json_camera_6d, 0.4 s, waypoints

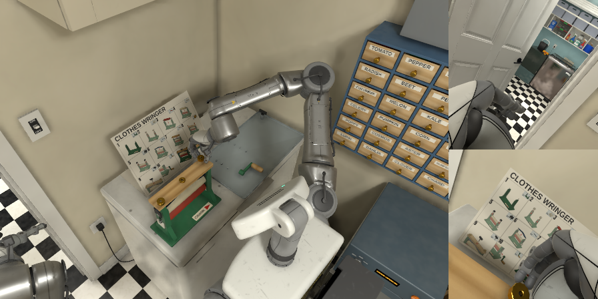R -89 29 1175, 0 68 73, -75 -48 45, 31, tips 15 27 134, 25 74 135, 7 74 135, -11 44 72. L -551 205 825, 0 -36 93, 100 -6 -3, 104, tips 9 10 133, 25 -112 135, 6 -113 135, -11 -113 131. Base. Camera 1124, 1 -68 -73
{"right": {"position": [-0.089, 0.029, 1.175], "rotation": [-0.658, 0.552, -0.512, -0.753, -0.483, 0.447], "gripper": 0.031, "thumb": [0.015, 0.027, 0.134], "index": [0.025, 0.074, 0.135], "middle": [0.007, 0.074, 0.135], "ring": [-0.011, 0.044, 0.072]}, "left": {"position": [-0.551, 0.205, 0.825], "rotation": [-0.065, -0.933, -0.354, 0.998, -0.059, -0.027], "gripper": 0.104, "thumb": [0.009, 0.010, 0.133], "index": [0.025, -0.112, 0.135], "middle": [0.006, -0.113, 0.135], "ring": [-0.011, -0.113, 0.131]}, "base": [0.000, 0.000, 0.000]}

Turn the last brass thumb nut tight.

{"right": {"position": [-0.090, 0.030, 1.174], "rotation": [-0.639, 0.555, -0.532, -0.769, -0.471, 0.432], "gripper": 0.030, "thumb": [0.015, 0.029, 0.134], "index": [0.025, 0.074, 0.135], "middle": [0.007, 0.073, 0.135], "ring": [-0.011, 0.044, 0.071]}, "left": {"position": [-0.553, 0.206, 0.826], "rotation": [-0.066, -0.933, -0.354, 0.998, -0.060, -0.027], "gripper": 0.104, "thumb": [0.009, 0.010, 0.133], "index": [0.025, -0.112, 0.135], "middle": [0.006, -0.113, 0.135], "ring": [-0.011, -0.113, 0.131]}, "base": [0.000, 0.000, 0.000]}
